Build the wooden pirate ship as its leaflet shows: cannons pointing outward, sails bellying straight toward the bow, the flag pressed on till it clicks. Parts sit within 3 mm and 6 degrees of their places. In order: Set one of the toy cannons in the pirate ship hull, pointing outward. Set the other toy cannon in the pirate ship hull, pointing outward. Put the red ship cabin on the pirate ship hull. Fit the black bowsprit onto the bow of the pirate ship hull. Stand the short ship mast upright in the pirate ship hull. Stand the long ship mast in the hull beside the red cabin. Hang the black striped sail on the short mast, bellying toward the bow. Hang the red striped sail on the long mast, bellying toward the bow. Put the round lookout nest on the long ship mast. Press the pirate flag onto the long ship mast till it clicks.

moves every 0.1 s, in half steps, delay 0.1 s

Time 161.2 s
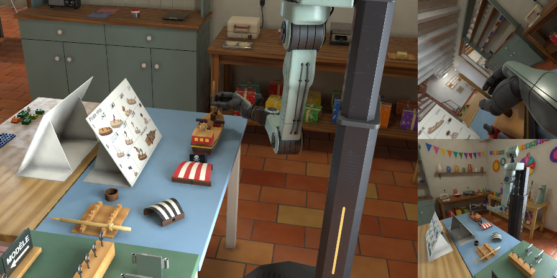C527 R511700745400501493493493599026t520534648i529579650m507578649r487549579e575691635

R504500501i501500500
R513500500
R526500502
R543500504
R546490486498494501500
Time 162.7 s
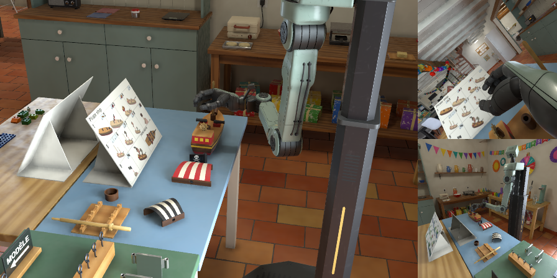C527 R494688705422515440438485577027t520533649i531579650m508579649r487549579e573691632

R405486416526458496500
R408488411527458498500
R413488408527458500500
R418486404528458502500
R421488401526458502500
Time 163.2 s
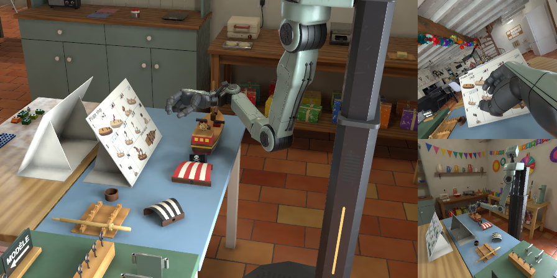C527 R470685680451534420413472541027t520533649i531579650m508579649r487549579e565689640

R426486395526458504500
R429486392526460509500
R436486388524460511500
R441486384524460511500
R445486383524460511500
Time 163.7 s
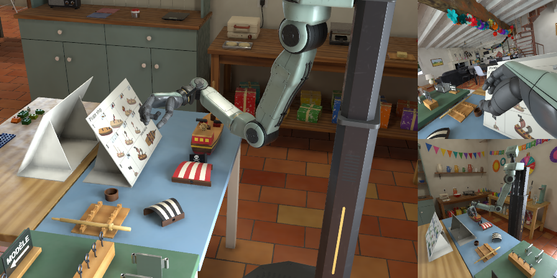C527 R453683650481552417408461497027t520533649i531579650m508579649r487549579e552686643

R451486381523460514500
R456488378522460516500
R462488376522460516500
R466490375522460516500
R471490373520460519500
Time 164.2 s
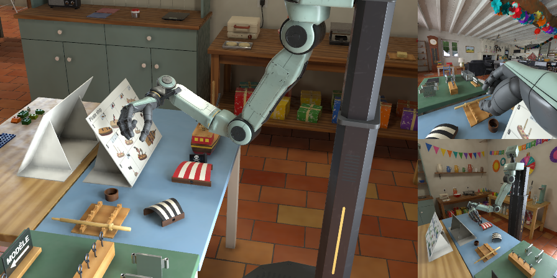C527 R443680618503569427423455454027t520533649i531579650m508579649r487549579e536682640

R475492372519462519500
R477494371517462520500
R479498370517464522500
R481504370518464524500
R475516378518468526500
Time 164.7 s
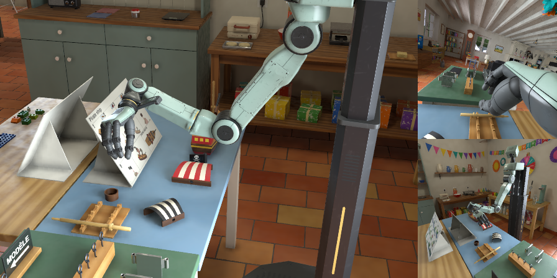C527 R437680584513582444454455424027t520533649i531579650m508579649r487549579e521676629

R462534390521474527500
R449558424522482525500
R438580469524492522500
R439590498523500520500
R451590505520502517500t499500500
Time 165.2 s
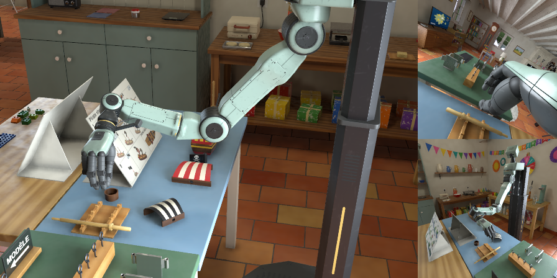C527 R424696566503593464478466409027t520533649i531579650m508579649r487549579e509668618

R467582502514500512500
R480570498511500509500
R488554495
R494538495504500505500
R499520498
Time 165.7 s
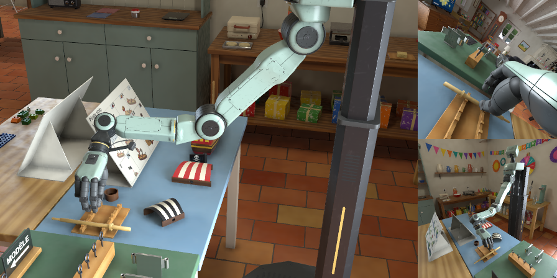C527 R417715566496596474480473406027t519533649i531579650m508579649r487549579e506665615

R500508500
R500502500
hold
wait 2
R499510496
R500520494
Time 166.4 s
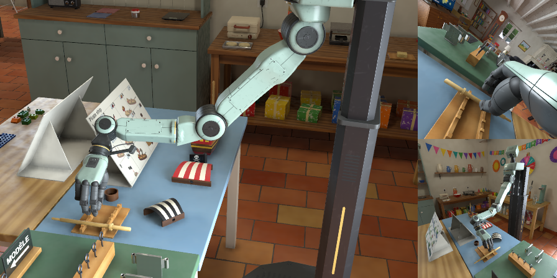C527 R417717566495597474481474405027t519533649i531579650m508579649r487549579e506665615

R500526492
R498528492
R498526494
R501524496502500499500
R501520496
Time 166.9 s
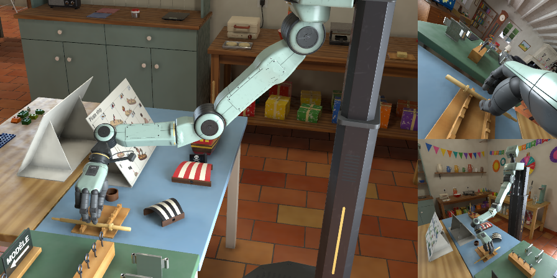C527 R416724564495597474481474405027t519533649i531579650m508579649r487549579e505663614

R499516496
R499512496
R499510496
R499506498
R499504498
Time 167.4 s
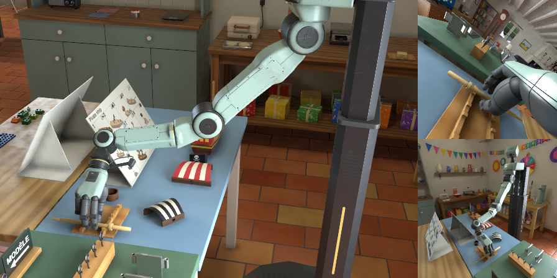C527 R416728563495597475481475405027t519533649i531579650m508579649r487549579e503662614

hold
R500500500
hold
hold
Rt501512500i497494500m497493501
hold
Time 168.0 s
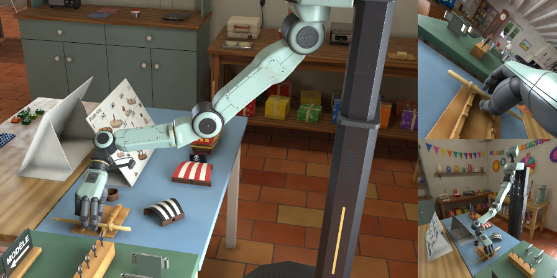C527 R416729563495597475481475405026t519534649i530579650m508579650r487549579e503662613

Rt501509500i498493500m498492500
Rt501504500i499493500m500495499
Rt500505500m500493499
Rt500508498i499493499m500492498
Rt500511497i499493499m500491497
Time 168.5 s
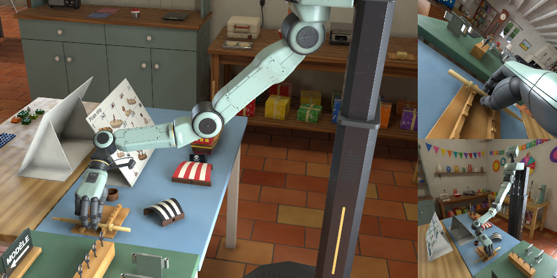C527 R416729563495597475481475405009t520542650i527571651m505570651r487549579e503662613

Rt500512496i499492499m500490496
Ri500491498
Rt499513496i500492497m501490495
hold
hold
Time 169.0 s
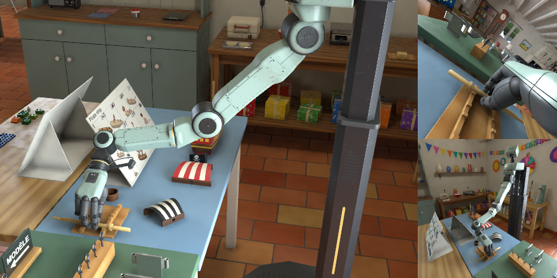C527 R416729563495597475481475405007t519542650i527569651m504568650r487549579e503662613

R500494500
R500484500
R500464500
R499446503
R496424514504500501500
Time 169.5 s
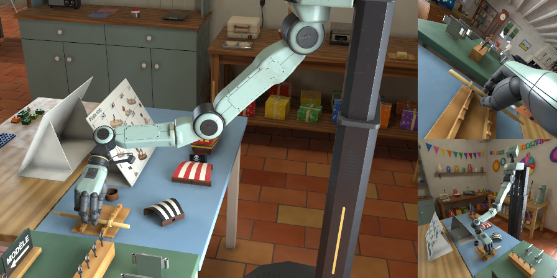C527 R416723563495597475481475405007t520541650i527568650m505567649r487549579e504663613

R492406530509502501500
R489398547515504502500
R490400562521508500500
R493402571523512499500
R496406576523516501500
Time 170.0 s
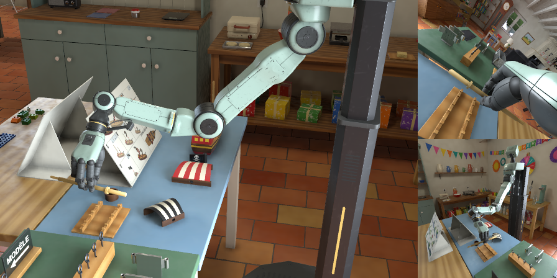C527 R414698575492599488476487404007t520541650i527568650m505567649r487549579e505663616

R499416586526520504500
R500426594529526506500
R502440602530530508500
R504452608528530510500
R508462613529532512500
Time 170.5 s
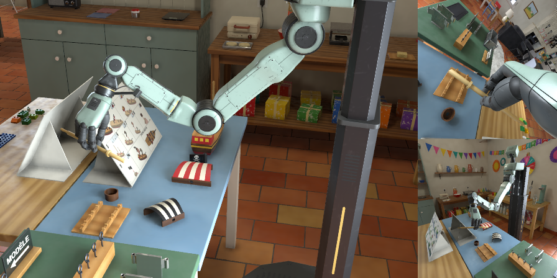C527 R414677602486598515454507411007t520541650i527568650m505567649r487549579e504663620

R510466614529532512500
R516470614529532512500
R521474615531532513500
R527476613531532513500
R530476612531532511500
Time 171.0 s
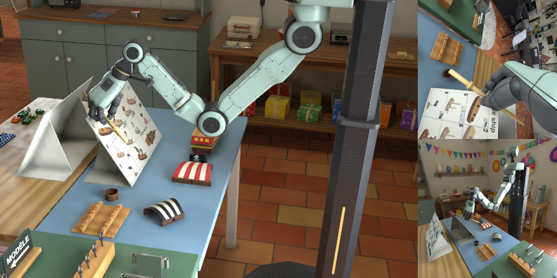C527 R418668634483588544429520433007t520541650i527568650m505567649r487549579e508666625

R539476612531530511500
R546476607530528510500
R551476604530530510500
R557476602531530507500
R564478598531530505500
